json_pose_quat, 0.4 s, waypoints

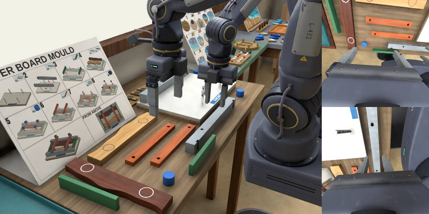R 298 45 94, 0 0 -100, -100 1 0, 40. L 332 301 191, 0 0 -100, 0 -100 0, 110. Base. Camera 5 892 515, 45 -77 -45, -86 -50 0
{"right": {"position": [0.298, 0.045, 0.094], "rotation": [0.001, 0.705, -0.710, 0.001], "gripper": 0.040}, "left": {"position": [0.332, 0.301, 0.191], "rotation": [0.001, 1.000, 0.000, -0.001], "gripper": 0.110}, "base": [0.000, 0.000, 0.000]}

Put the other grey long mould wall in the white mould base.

{"right": {"position": [0.296, 0.044, 0.030], "rotation": [0.000, 0.705, -0.709, -0.001]}, "left": {"position": [0.331, 0.301, 0.193], "rotation": [0.000, 1.000, 0.000, 0.000]}}
